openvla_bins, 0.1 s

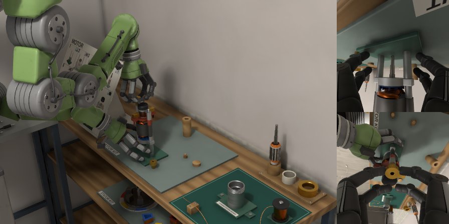R -92 -35 1642, 17 92 36, 64 -38 67, 20, tips 19 -18 131, 18 18 131, -18 11 129, -18 -10 129. L -88 118 1703, 78 51 37, -13 -45 88, 92, tips 18 53 146, 18 -54 146, -18 -54 147, -18 54 147. Base. Camera 927, -5 -89 -46

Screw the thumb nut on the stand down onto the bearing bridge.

126 128 127 129 154 141 9 128 128 128 128 129 128 128 128 128 128 128 128 128 128 128 128 128 128 206 128 128 128 128 128 128 128 128 128 128 128 128 128 128 128
